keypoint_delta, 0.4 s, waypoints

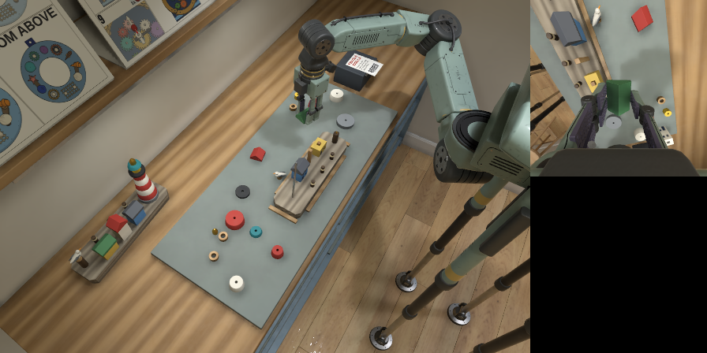R 117 809 795, -1 100 0, -63 -1 78, 37. Base. Camera 977, 0 82 57, 100 1 0

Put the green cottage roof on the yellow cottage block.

R538520463502500518502500484 B500500500
